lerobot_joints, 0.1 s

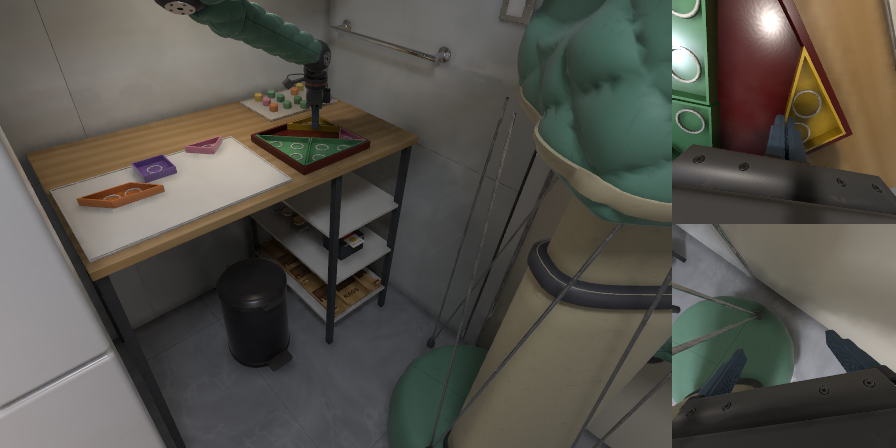R joints -50 7 -5 86 -14 -13 25, 23 -272 448, 40 -1 -92, -4 -100 -1, 110. L joints 46 74 -78 106 69 -65 122, 592 521 878, 0 0 -100, 100 -7 0, 2. Torso joints 890. Base. Camera -589 511 1405, 79 -5 -62, -3 -100 4
{"right_j1.pos": -50.1, "right_j2.pos": 7.3, "right_j3.pos": -5.2, "right_j4.pos": 86.0, "right_j5.pos": -14.1, "right_j6.pos": -12.7, "right_j7.pos": 24.7, "right_grip.pos": 100, "left_j1.pos": 46.3, "left_j2.pos": 73.6, "left_j3.pos": -78.4, "left_j4.pos": 106.1, "left_j5.pos": 68.5, "left_j6.pos": -64.6, "left_j7.pos": 121.9, "left_grip.pos": 2, "t1.pos": 889.8, "forward.pos": 0.0, "left.pos": 0.0, "turn_left.pos": 0.0}

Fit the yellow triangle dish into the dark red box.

{"right_j1.pos": -50.1, "right_j2.pos": 7.3, "right_j3.pos": -5.2, "right_j4.pos": 86.0, "right_j5.pos": -14.1, "right_j6.pos": -12.7, "right_j7.pos": 24.7, "right_grip.pos": 100, "left_j1.pos": 46.2, "left_j2.pos": 73.7, "left_j3.pos": -78.3, "left_j4.pos": 106.2, "left_j5.pos": 68.6, "left_j6.pos": -64.6, "left_j7.pos": 121.9, "left_grip.pos": 14, "t1.pos": 889.8, "forward.pos": 0.0, "left.pos": 0.0, "turn_left.pos": 0.0}
